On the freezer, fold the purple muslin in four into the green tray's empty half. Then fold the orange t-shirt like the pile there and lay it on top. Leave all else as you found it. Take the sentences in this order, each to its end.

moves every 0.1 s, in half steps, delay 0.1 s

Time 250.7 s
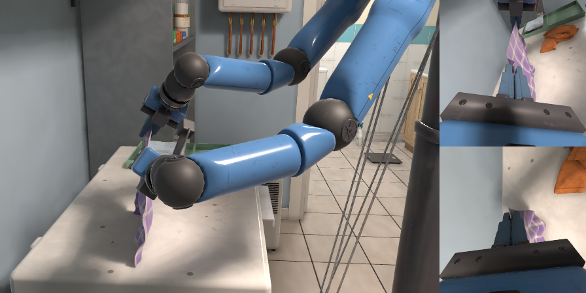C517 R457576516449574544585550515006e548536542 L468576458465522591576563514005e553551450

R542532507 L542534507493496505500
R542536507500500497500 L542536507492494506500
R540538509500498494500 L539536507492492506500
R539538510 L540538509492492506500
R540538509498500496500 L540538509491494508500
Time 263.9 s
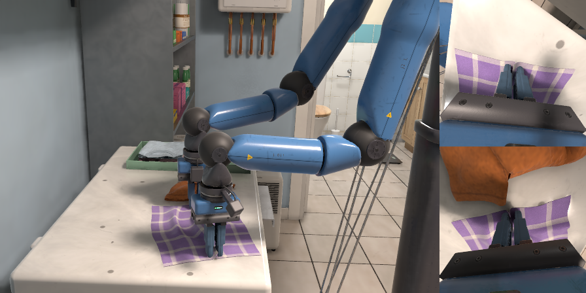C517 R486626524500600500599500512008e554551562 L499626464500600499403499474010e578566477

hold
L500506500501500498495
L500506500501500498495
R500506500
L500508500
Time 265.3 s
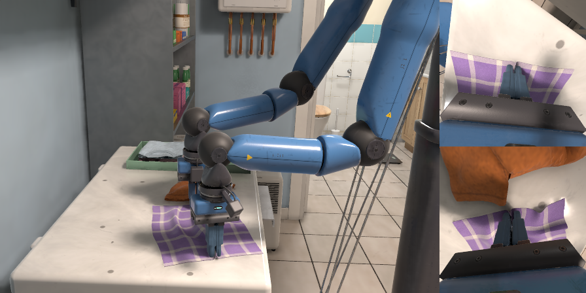C517 R486626524500600500599500512008e554551562 L499626464500600499403500474003e578566477

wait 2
L500508500
R502506501
L500506500
R502508501
hold
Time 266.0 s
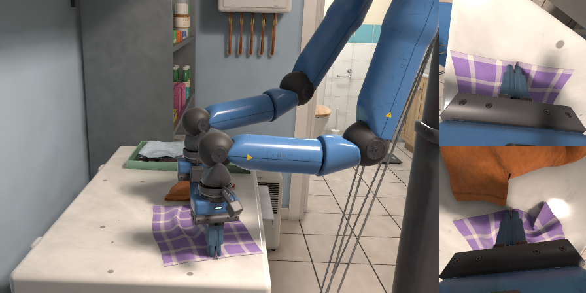C517 R486626524499600500599501512003e555551562 L499626464500600499403500474003e578566477

hold
L500508500
hold
hold
R502510501 L501506498
hold
R502508501
L500508500
hold
hold
L500506500
hold
hold
hold
L500508500
hold
hold
L500506500
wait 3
L500508500
hold
L500506500
hold
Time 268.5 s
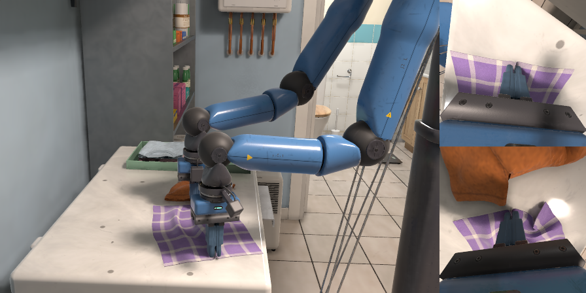C517 R486626524499600500599501512003e555551562 L499626464500600499403500474003e578566477

hold
hold
L500508500
hold
hold
L500506500
R502510501
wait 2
R502498501500494500500 L500496500500502500500
R502486501500490497500 L500484500500506500500
R500476500500488497500 L498474499503508500500
R503470500500490500500 L500468500503506500500
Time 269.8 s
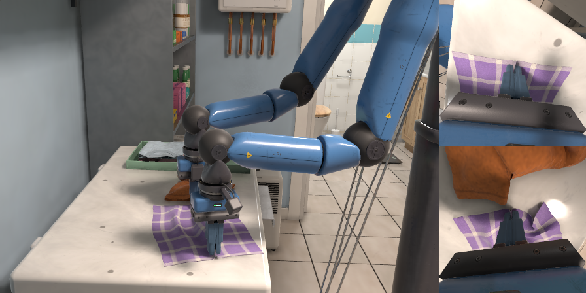C517 R486624524501600500598499518003e555551562 L499623464500600500402500478003e578566477

R510458501500498500500 L500456497500506500500
R516444500500506500500 L498444496500508500500
R517438499500508500500 L497438495500510500500
R517442499500510500500 L497440495500510500500
R521454497501514498500 L492452493500514500500
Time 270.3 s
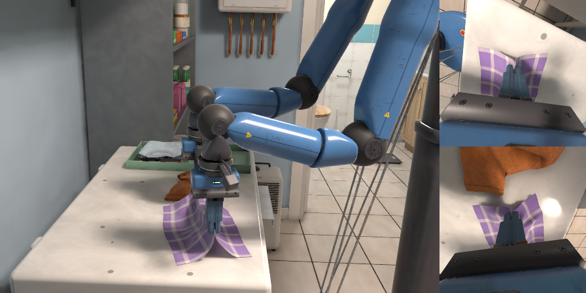C517 R490609524500600500599500514003e559554564 L498609463500600500401500486003e576565476

R528466498501518498500 L490466494500520500500
R532472496500520500500 L487472494500522500500
R532472496498522499500 L485472495500520500500
R532472496498522499500 L487472497500520497500
R532474496500522500500 L487472497500522500500
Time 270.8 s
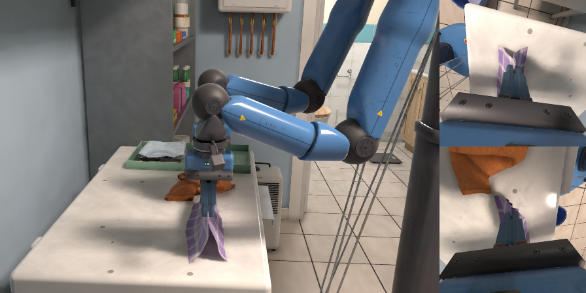C517 R497601523500600500600500497003e564557565 L495601462500600500400500503003e572564475

R532482491502522501500 L486482501502524501500
R532494488502524501500 L483494504500524503500
R532498485502526501500 L482498506500526503500
R532498485502526501500 L482498506500526503500
R533498484500526503500 L482498506500526503500
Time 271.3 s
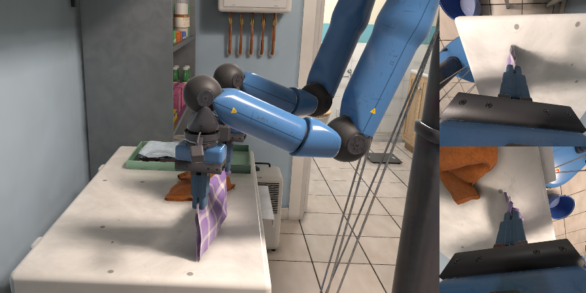C517 R507598520499600501596502472003e570559565 L490598463498600501404498529003e567562475

R534498485500526503500 L483498507502526504500
R533500486502526501500 L483498507502526504500
R532500485502526501500 L483498507500524503500
R533498484502524504500 L482498506502524501500
R533498486502524504500 L482498506503526503500
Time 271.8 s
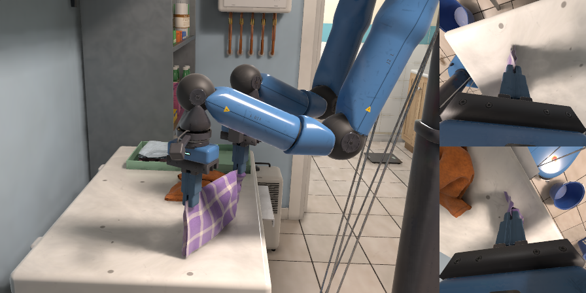C517 R516598515496600503586505450003e576561565 L485597464496600503414495551003e563561474

R533498486502526501500 L482498506502526504500
R530498487502524501500 L485498508500524503500
R518498492502514501500 L490498505500514503500
R507500498500506500500
R500500500 L500500500500500500500
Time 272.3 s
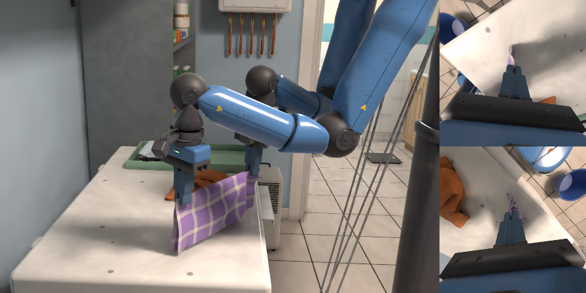C517 R522597513495600505576507436003e578562565 L482597466494600505424493564003e561560474

R500500500
hold
hold
hold
hold
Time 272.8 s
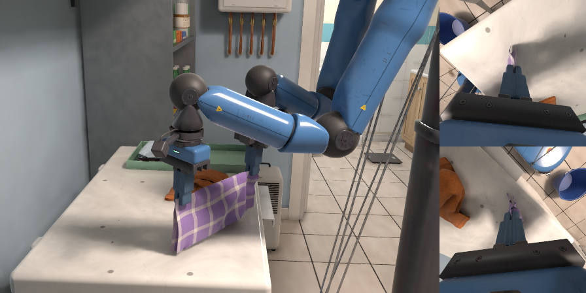C517 R522597513495600505576507436003e578562565 L482597466495600505424493564003e561560474

hold
hold
hold
hold
hold
hold
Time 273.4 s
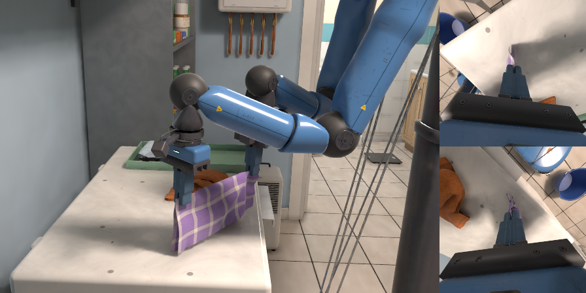C517 R522597513495600505576507436003e578562565 L482597466495600504424493564003e561560474

hold
hold
hold
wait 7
R496510502499500502500 L499512502
R493524505 L493526505
